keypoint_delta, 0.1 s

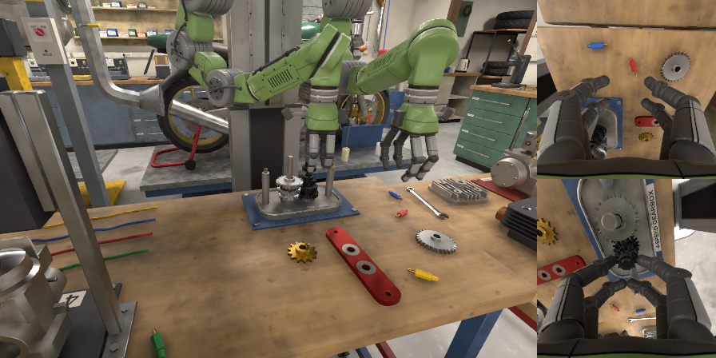R 120 250 602, 0 100 0, 2 0 100, 26, tips 19 -21 146, 18 21 146, -18 8 142, -18 -7 142. L 311 244 563, 0 100 0, 24 0 -97, 47, tips 18 32 147, 18 -32 147, -18 -32 147, -18 32 147. Base. Camera 363, 0 43 90, 100 0 0

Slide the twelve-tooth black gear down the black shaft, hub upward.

R500512500501499515500499486t500510497i500486496m500500500r500500500 L500500500499500504501500496t500500500i500499500m500499500r500501500 B500500500
